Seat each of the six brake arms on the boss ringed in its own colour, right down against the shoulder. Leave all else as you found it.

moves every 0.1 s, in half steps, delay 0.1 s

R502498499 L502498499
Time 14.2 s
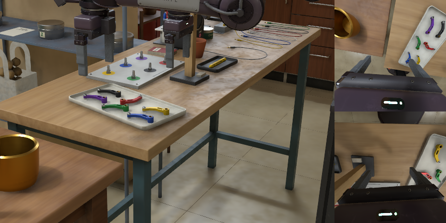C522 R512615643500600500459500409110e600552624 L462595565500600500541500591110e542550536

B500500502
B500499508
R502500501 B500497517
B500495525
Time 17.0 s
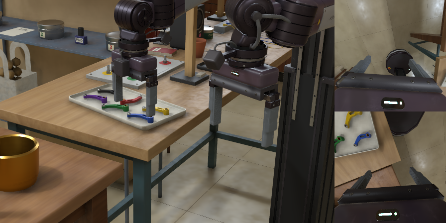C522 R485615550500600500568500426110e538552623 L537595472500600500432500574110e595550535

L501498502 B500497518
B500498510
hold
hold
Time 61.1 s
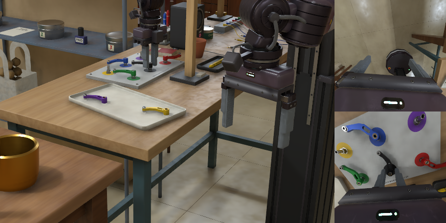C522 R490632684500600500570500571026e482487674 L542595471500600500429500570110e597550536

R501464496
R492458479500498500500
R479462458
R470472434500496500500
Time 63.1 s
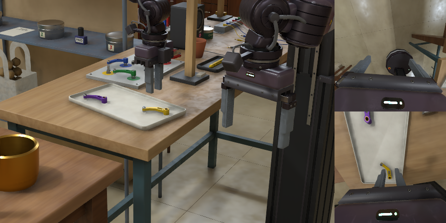C522 R498624600500600500560500580026e478509659 L542595471500600500429500570110e597550536

R540522466500496500500
R525522480
R511518493500498500500
R504508499
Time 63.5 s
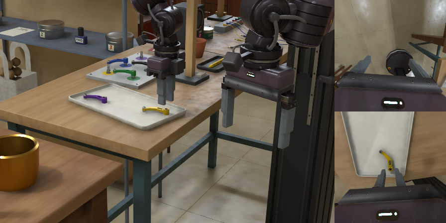C522 R504629595500600500558500581026e479515655 L542595471500600500429500570110e597550536

R502502501
hold
hold
R504510501
R504520501
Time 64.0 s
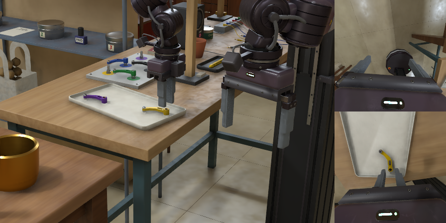C522 R504630595500600500558500581026e480516654 L542595471500600500429500570110e597550536

R504522501
R502520501
R501516502
R502510501
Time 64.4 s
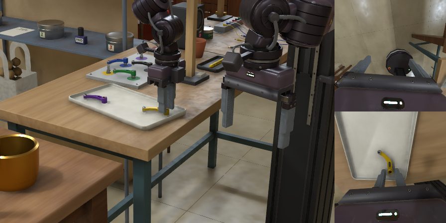C522 R504635595500600500558500582026e481519653 L542595471500600500429500570110e597550536

hold
hold
R504498499500500500474
hold
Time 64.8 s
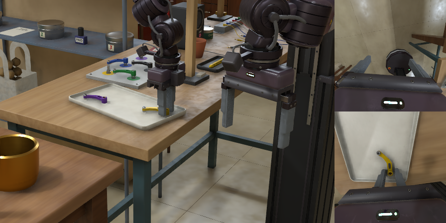C522 R504636595500600500558500581026e481519653 L542595471500600500429500570110e597550536

hold
hold
hold
hold
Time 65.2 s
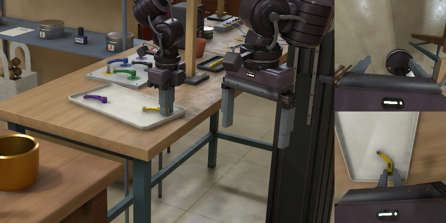C522 R504636595500600500558500581015e481519653 L542595471500600500429500570110e597550536

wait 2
R502480501
R499462504
R490454520
R480452540
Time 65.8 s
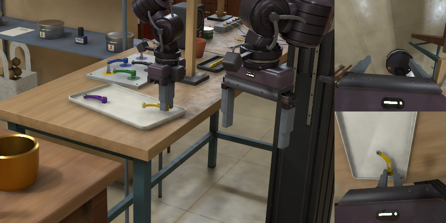C522 R504632595500600500558500581015e480517654 L542595471500600500429500570110e597550536

R466458563
R455470578
R450478587
R450482589500498500500
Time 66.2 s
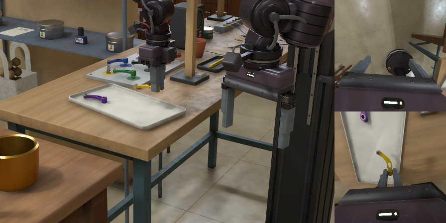C522 R496623608500600500558500581015e478503663 L542595471500600500429500570110e597550536

R450486589
R450490587
R450492589
R450494589499500502500
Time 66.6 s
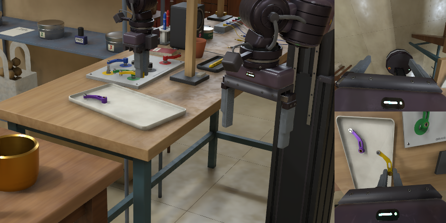C522 R485620628500600500557500582015e479487670 L542595471500600500429500570110e597550536

R449496591
R449498591
R450500589
R452502588
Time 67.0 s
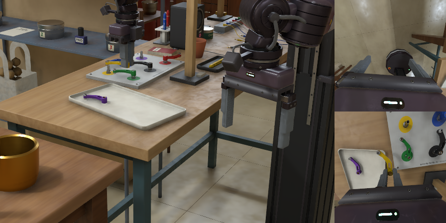C522 R473620648500600500557500582015e480478673 L542595471500600500429500570110e597550536

R453504586
R455506578
R466508565500498500500
R474510551
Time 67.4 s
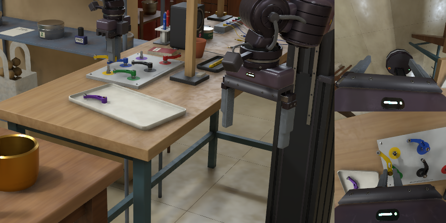C522 R462621667500600500557500582015e480478673 L542595471500600500429500570110e597550536

R484512531
R493512515
R498508506
hold
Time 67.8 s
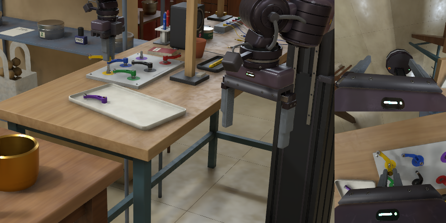C522 R458624675500600500557500582015e480481673 L542595471500600500429500570110e597550536

hold
hold
R502508499
R502518499
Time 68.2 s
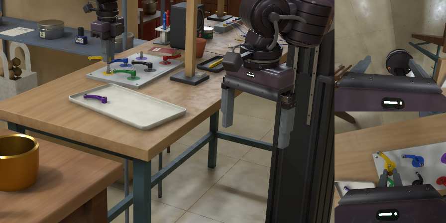C522 R457625675500600500557500582015e480482673 L542595471500600500429500570110e597550536

R504514499
R502506501
R502502501
hold
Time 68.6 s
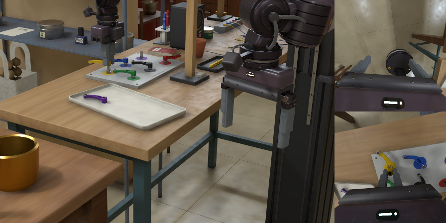C522 R458628675500600500557500582015e480485672 L542595471500600500429500570110e597550536

hold
R502504501
R502510501
R502512501
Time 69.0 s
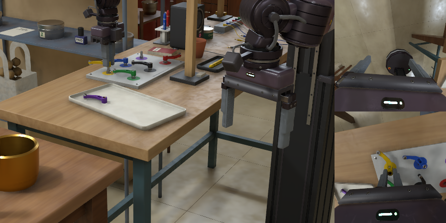C522 R458629675500600500557500582015e480486672 L542595471500600500429500570110e597550536

R502512501
R502510501
R502506501
R502502501
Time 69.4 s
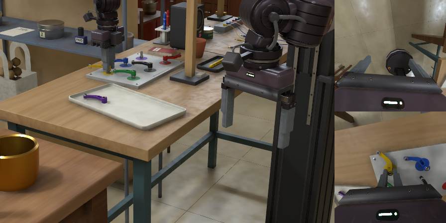C522 R458631675500600500557500582015e481489671 L542595471500600500429500570110e597550536

hold
hold
R504500501500500500511
hold
R504498501
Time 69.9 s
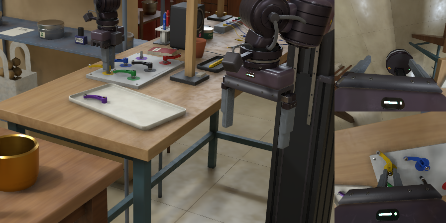C522 R458631675500600500557500582015e481489671 L542595471500600500429500570110e597550536

hold
hold
R502498499
hold
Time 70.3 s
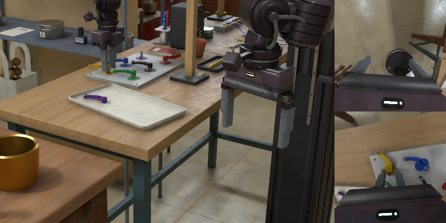C522 R458631675500600500557500582026e481489672 L542595471500600500429500570110e597550536

hold
hold
R502480499
R504460495
R503452476500502500500
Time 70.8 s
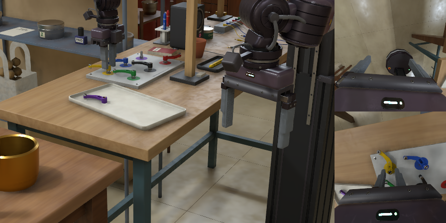C522 R458627675500600500557500582026e480485672 L542595471500600500429500570110e597550536

R506456447500504500500
R508468419500506500500
R508480398500508500500
R509488390500508500500
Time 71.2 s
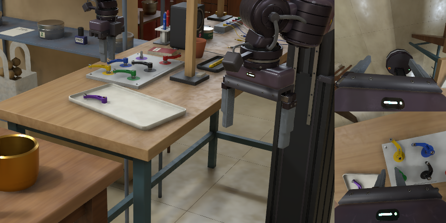C522 R458621661500600500560500580026e480479673 L542595471500600500429500570110e597550536

R507496389500508500500
R508502392500508500500
R508508392500508500500
R509514396500506500500e485556468
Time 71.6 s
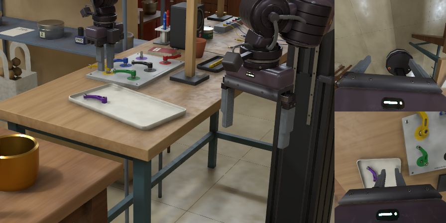C522 R459620636500600500564500577026e479484671 L542595471500600500429500570110e597550536

R508520406500506500500e484558462
R504526424500508500500
R507530450500508500500
R506526473
